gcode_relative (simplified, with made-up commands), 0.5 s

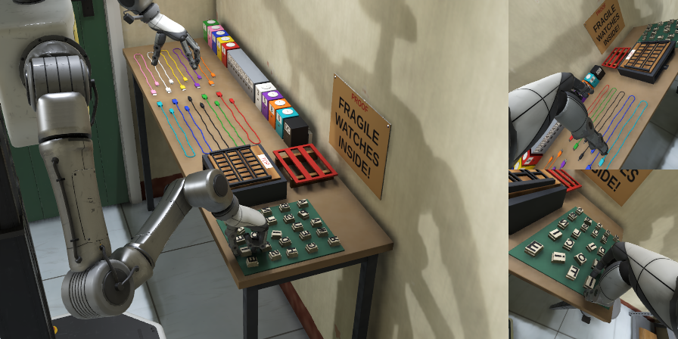R 430 -258 18, -8 0 -100, 100 -2 -8, 15, tips 15 28 134, 16 72 135, 7 47 80, -11 44 72. L 425 359 238, 0 0 -100, -91 42 0, 104, tips 9 10 133, 25 -112 135, 6 -113 135, -11 -113 131. Base. Camera 38 -1388 1048, 29 78 -56, 94 -34 0

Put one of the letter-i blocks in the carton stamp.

T1 G91 G1 X-0.2 Y0.3 Z-0.7 A0.0 B0.0 C0.0 S8.5
T1 M100 (thumb) 0.9 6.4 0.2
T1 M100 (index) 0.2 -4.2 0.6
